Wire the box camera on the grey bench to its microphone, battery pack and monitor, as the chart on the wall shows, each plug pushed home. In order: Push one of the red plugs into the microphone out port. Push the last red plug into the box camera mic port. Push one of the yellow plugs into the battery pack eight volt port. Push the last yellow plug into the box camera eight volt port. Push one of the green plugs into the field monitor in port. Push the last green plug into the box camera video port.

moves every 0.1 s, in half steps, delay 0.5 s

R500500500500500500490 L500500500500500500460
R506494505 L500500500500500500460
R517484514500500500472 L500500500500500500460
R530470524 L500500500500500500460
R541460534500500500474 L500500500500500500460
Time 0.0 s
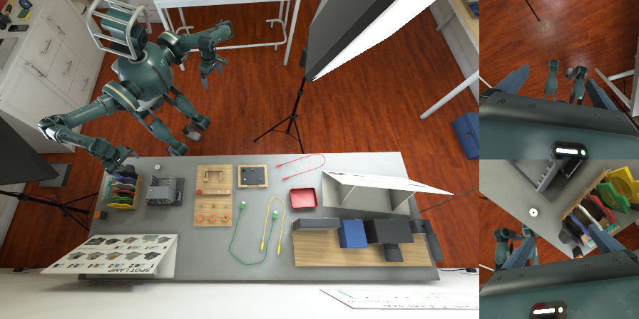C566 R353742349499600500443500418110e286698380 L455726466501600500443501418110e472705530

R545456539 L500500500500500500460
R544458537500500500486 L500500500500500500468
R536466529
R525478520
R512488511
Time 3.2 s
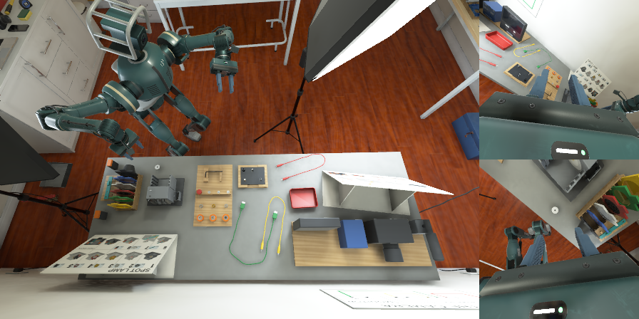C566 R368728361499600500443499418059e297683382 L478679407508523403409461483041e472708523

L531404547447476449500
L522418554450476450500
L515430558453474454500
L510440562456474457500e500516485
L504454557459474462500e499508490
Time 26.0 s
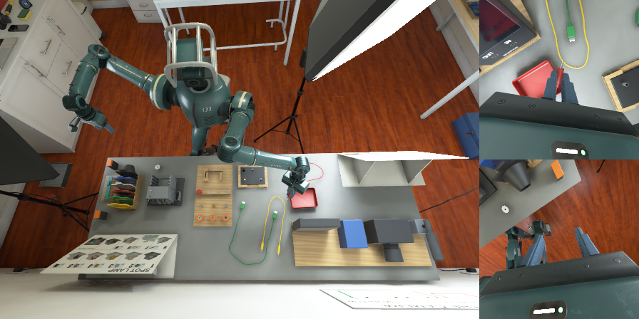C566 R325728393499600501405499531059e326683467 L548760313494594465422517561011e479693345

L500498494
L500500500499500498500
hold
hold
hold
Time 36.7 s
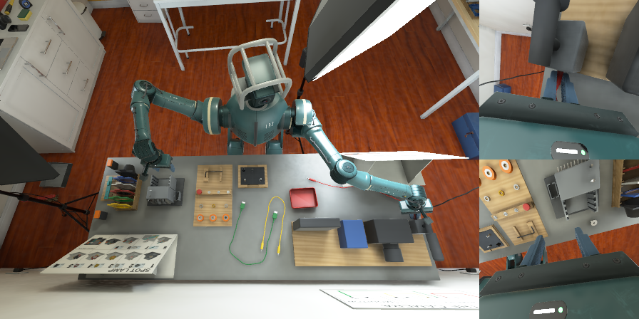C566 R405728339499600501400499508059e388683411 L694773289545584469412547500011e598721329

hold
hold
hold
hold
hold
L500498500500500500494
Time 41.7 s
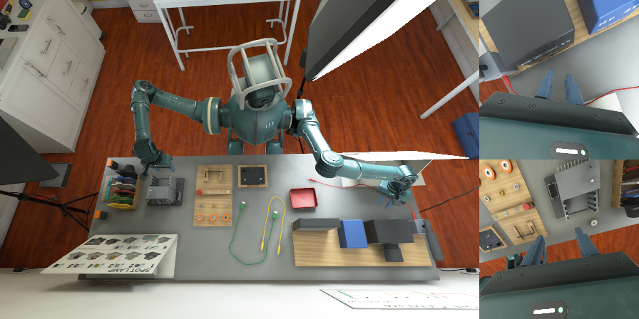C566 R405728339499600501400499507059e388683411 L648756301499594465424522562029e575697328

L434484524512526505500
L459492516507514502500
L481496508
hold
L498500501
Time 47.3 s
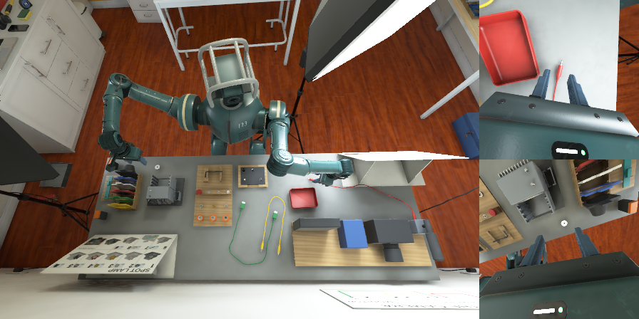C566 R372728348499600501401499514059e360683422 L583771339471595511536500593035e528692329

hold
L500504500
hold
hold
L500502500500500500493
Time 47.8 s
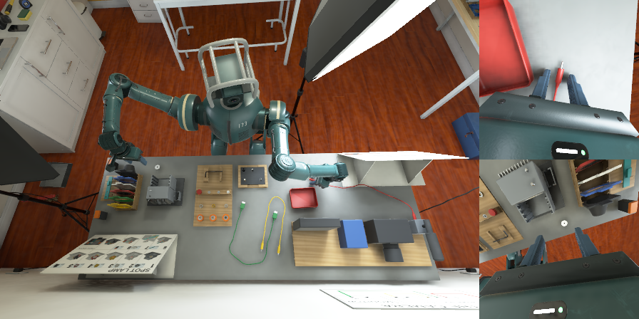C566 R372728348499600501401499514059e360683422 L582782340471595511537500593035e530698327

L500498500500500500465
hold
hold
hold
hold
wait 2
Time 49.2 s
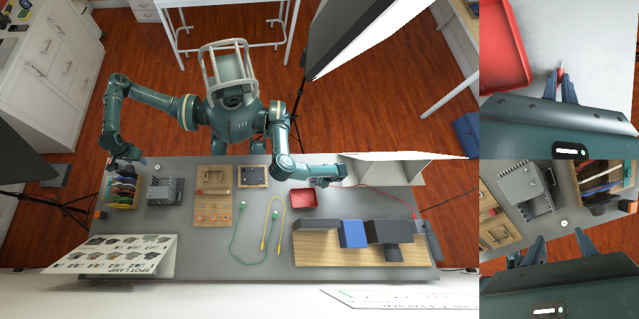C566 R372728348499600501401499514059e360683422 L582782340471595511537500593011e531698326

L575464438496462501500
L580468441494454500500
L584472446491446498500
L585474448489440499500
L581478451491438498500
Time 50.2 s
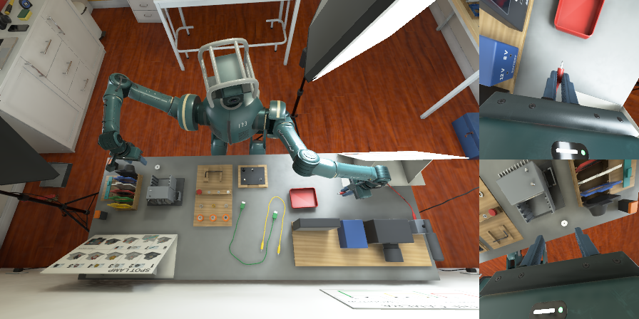C566 R372728349499600501401499514059e360683422 L612759314471595488483507598011e553694329

L566490470493438492500
L563490473493438492500
L560490476495438491500
L558492479497438490500
L559494480498442492500
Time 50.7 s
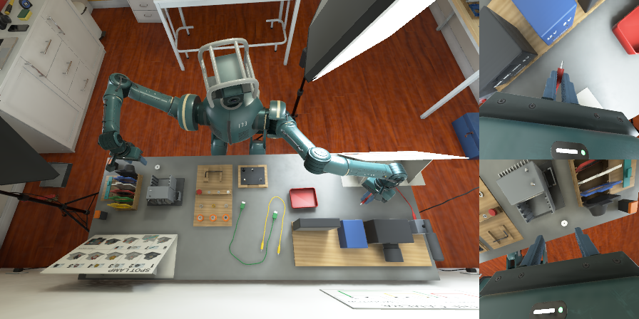C566 R372728349499600501401499514059e360683422 L632754304487594469433514572011e564696332

L559496480498450492500
L550498485498464494500
L536498487499478496500
L519498494499490498500
L506500498
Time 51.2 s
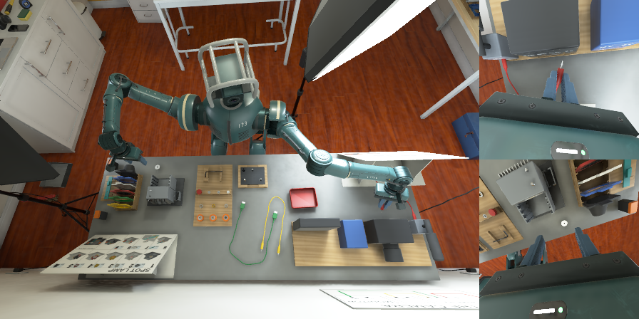C566 R372728348499600501401499514059e360683422 L649752297513593466405522524011e567700332

hold
hold
L502520499
L504540499500498500500
L506558500
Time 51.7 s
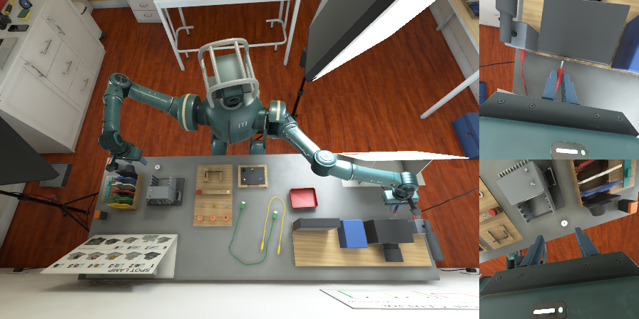C566 R372728348499600501401499514059e360683422 L659751295524592470403526500011e573705333

L506566498498498501500
L504564499
L504554499499500498500
L501538496
L500526494
L501514496
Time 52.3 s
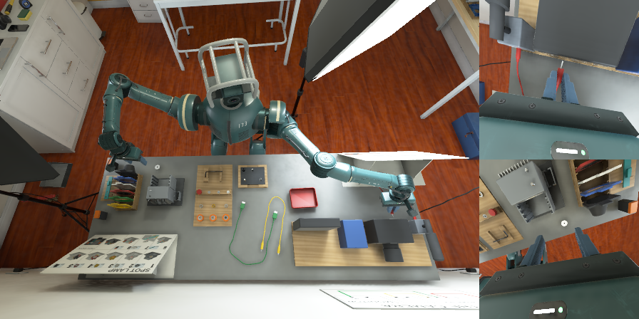C566 R372728348499600501401499514059e360683422 L659758294525592470403526500011e573709332

hold
hold
hold
L498498494
L497498490
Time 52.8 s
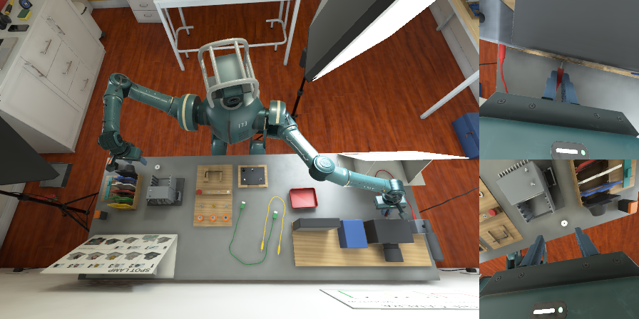C566 R372728348499600501401499514059e360683422 L660771293526592469404527499011e574715331

L498500486
L498502486
L498500488
hold
hold
hold
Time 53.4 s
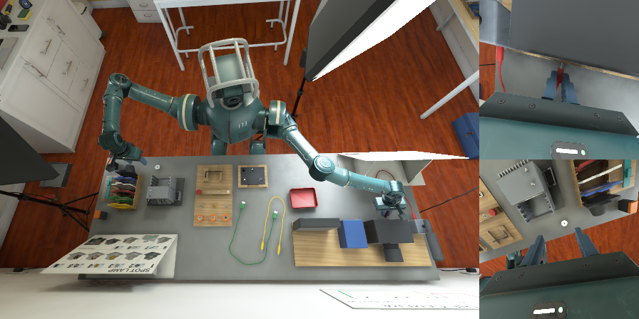C566 R372728348499600501401499514059e360683422 L660772292526592469404527499011e574716331

L498498488
L498496480
L496496474498500501500
L497494470
L496494474
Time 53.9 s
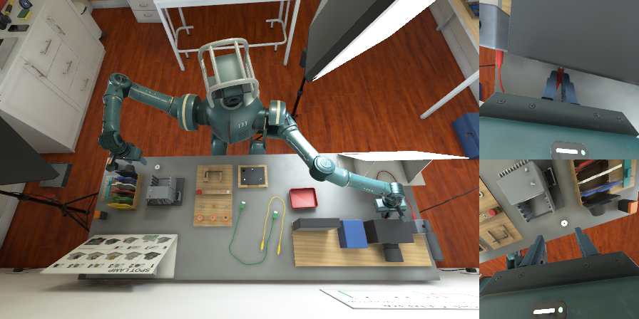C566 R372728349499600501401499514059e360683422 L660772291526592470404527499011e575717331

hold
hold
L497496484
L498498492
L499498498
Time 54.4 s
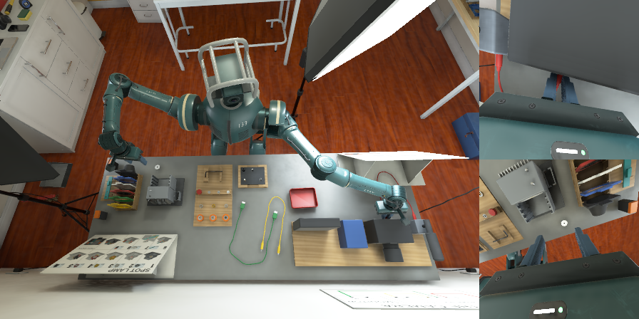C566 R372728349499600501401499514059e360683422 L660772289525593472403525498011e576718332

L499500502
L499500502
hold
hold
L498500501500500500514
L498500499502500499511
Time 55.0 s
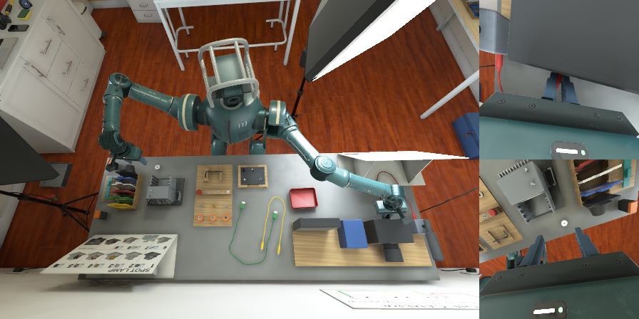C566 R372728349499600501401499514059e360683422 L660772289525592470403526498011e575717331

hold
hold
hold
hold
hold
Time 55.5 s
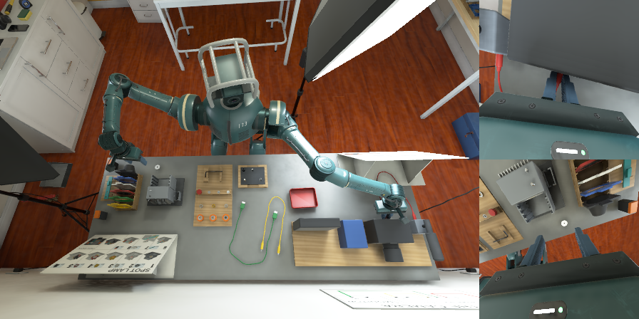C566 R372728348499600501401499514059e360683422 L660772289526592469404527498016e575717331

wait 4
L495480504
L488460508
L468450512499500502500
L448450515499498504500
L430454519500496506500
L419458522499494511500
L416460525498492513500
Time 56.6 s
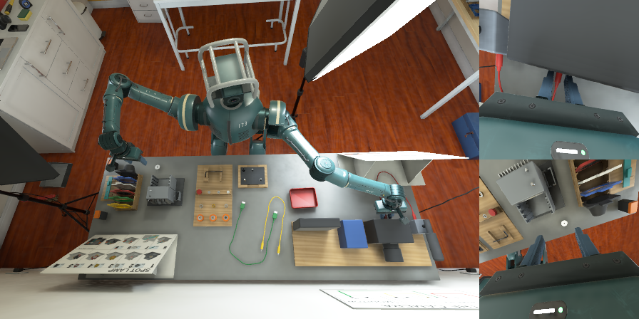C566 R372728348499600501401499514059e360683422 L659771289526592470404527498022e574716331

L414460526500492513500
L413460524500492513500e426456503
L413460524499492511513
L414460526498494513500
L413460524498494513500
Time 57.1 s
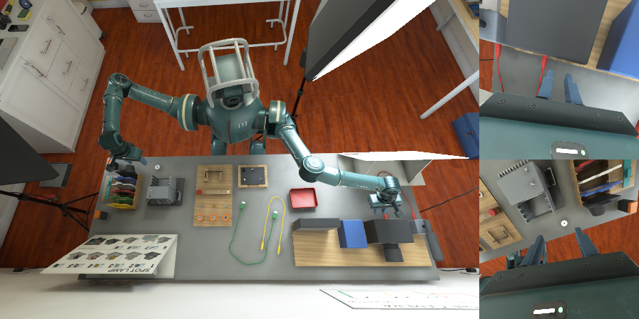C566 R372728348499600501401499514059e360683422 L644758294522593469403522496022e559705327

L415460523500492513500
L415460523499492511500
L419462524499494511500
L427468520498496509500
L446476514500496506500
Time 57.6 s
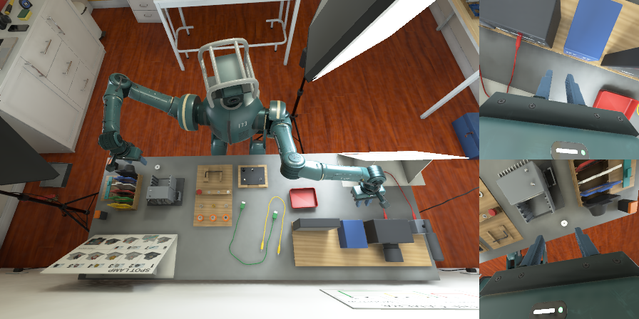C566 R372728348499600501401499514059e360683422 L621747300514594468401511488032e539694328

L465484510
L485492505501500502500
L494498502
hold
hold
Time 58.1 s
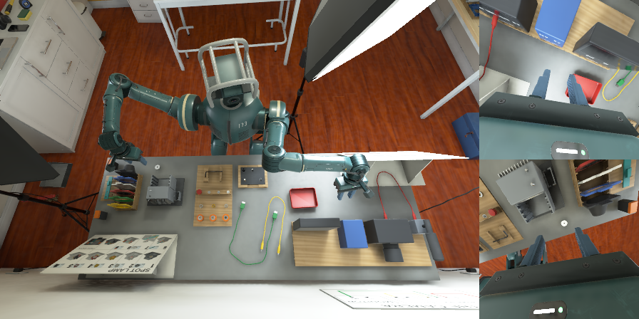C566 R372728349499600501401499514059e360683422 L599737306508594466402502482035e520688333

B500500499
B499498492
B498493478
B497487461
B496483447
B495480438
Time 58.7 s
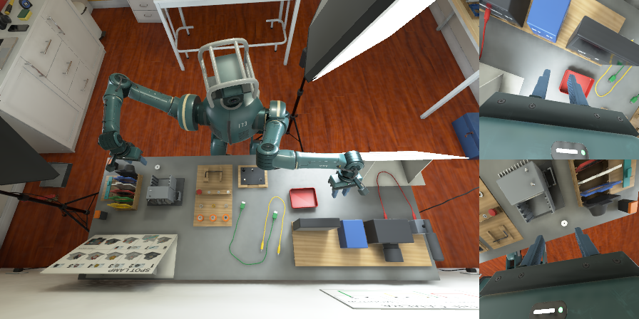C566 R372728348499600501401499514059e360683422 L594735308506594466402500481035e516688335

B494478432
B493477430
B493478432
B494481439
B496484449
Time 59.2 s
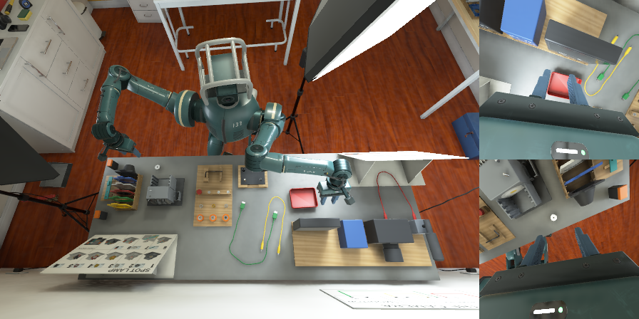C566 R360728362499600501403499525059e356683436 L578735298503594466400500492035e503688333

B497488462
B498493478
hold
hold
hold
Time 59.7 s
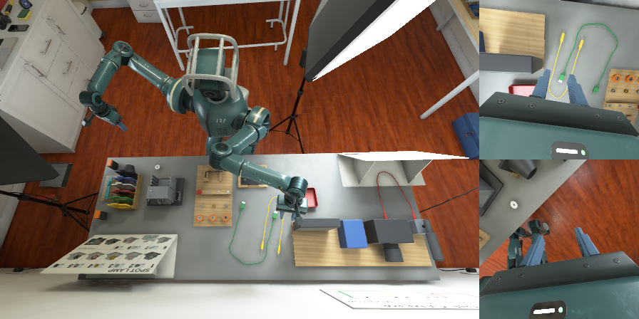C566 R339728401500600501412499548059e354683473 L534734284494594467401500517035e470688337

hold
hold
hold
L495516483
L492534465
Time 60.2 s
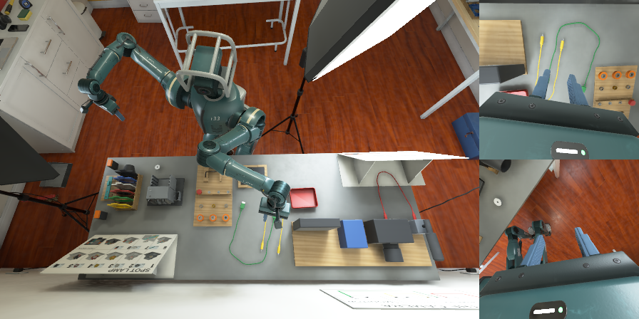C566 R335728412500600501416499554059e355683484 L520735282492594467403500524035e461688339

L486554446500498500500
L484566434499496498500
L482574432499496498500
L483580436499496498500
L485582444498496499500
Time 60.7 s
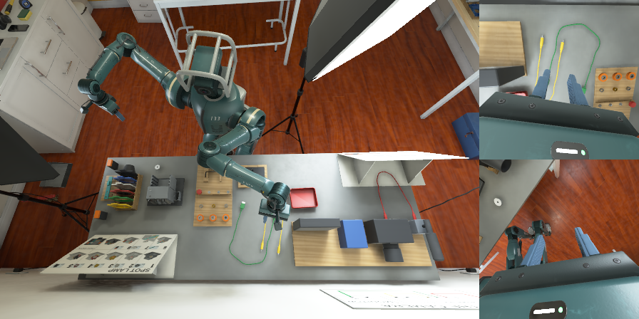C566 R335728413500600501416499554059e355683484 L520737280492594467403500524035e461688338

L489580455498496499500
L494562473
L496542487
L498520494
hold
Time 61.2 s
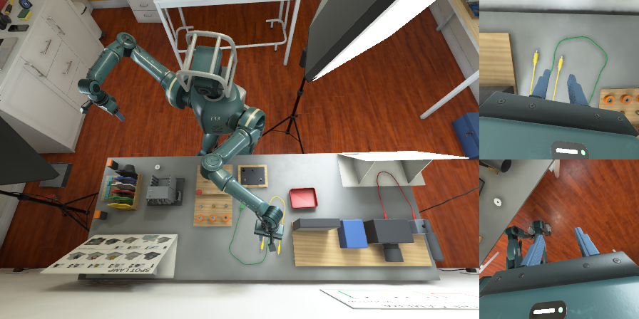C566 R335728412500600501416499554059e355683484 L516756263494594467402501521035e462700331

L500500500
hold
L500502500500500500496
L497516503
L492532507500500500495
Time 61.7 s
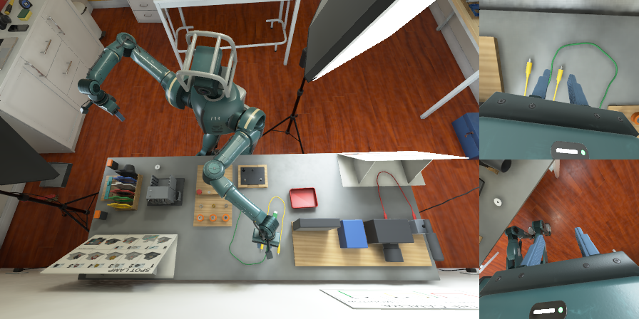C566 R335728412500600501416499554059e355683484 L514768257495594466402502520035e462709327

L490544507
L490552507500502500500
L493548506
L497538503
L500524500
L500516500
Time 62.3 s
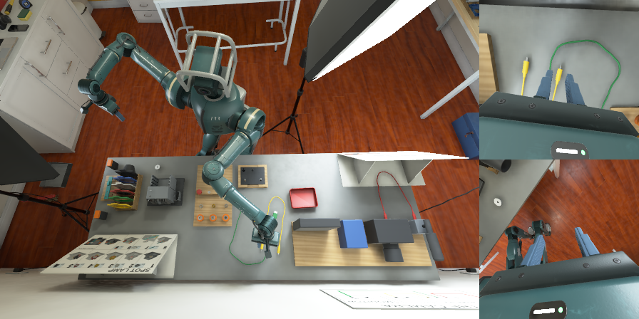C566 R335728412500600501416499554059e355683484 L513772258495594466402502520026e461710327

L500508500
hold
hold
L504502501500500500492
L508500500500500500474
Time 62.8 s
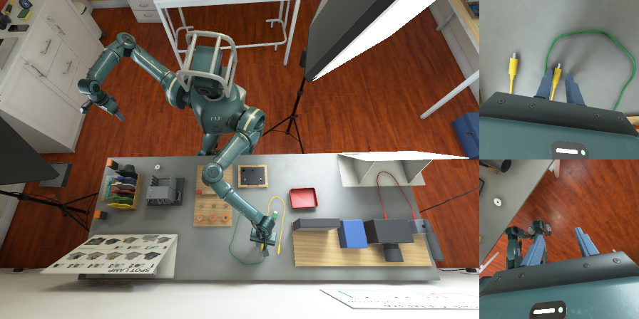C566 R335728412500600501416499554059e355683484 L512782259495594466402502521026e460715327

hold
L504498501
hold
hold
hold
L499478502
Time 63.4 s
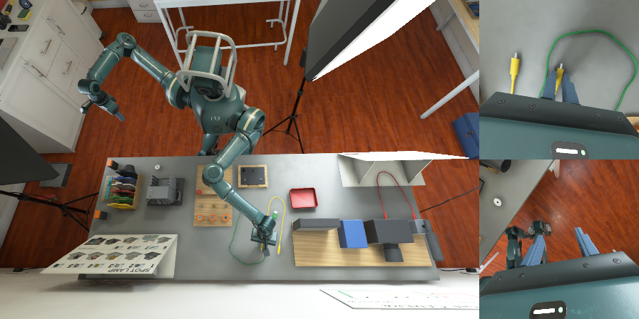C566 R335728412500600501416499554059e355683484 L513782259495594466402502521012e461716327

L500454506
L502434512
L506424519e498450515
L517422535502498499500e499448517
L526428553502498501500
L534440565501498502500
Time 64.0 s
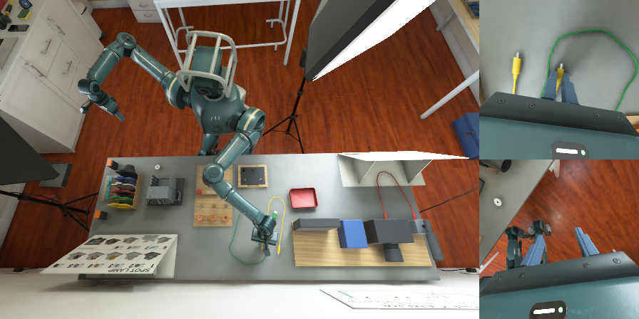C566 R335728412500600501416499554059e355683484 L513781259495594466402502521011e461715327

L540448572501496502500
L543450575
L543450575502498499500
L545448574502496501500
L548448571501496502500
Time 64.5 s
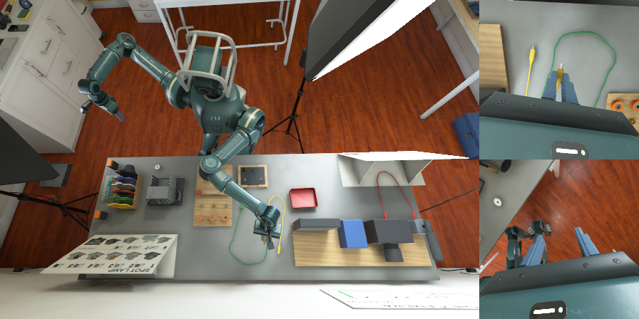C566 R335728412500600501416499554059e355683484 L517761267495594466402502520011e460703331

L561450557500496500500
L574456539502496499500
L588468522502494499500e571466479
L598482513500494500500e582470474
L600492508499494498500e585480471
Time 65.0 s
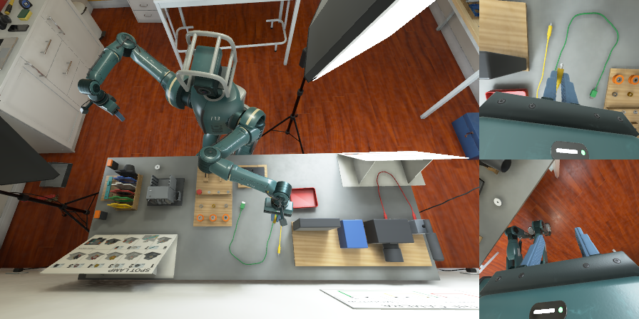C566 R335728412500600501416499554059e355683484 L528747287495594466401500517011e461692335

L602498505499494498500
L602504505499492498500
L601506503499492498500
L601508501499494498500
L600510499498494501500
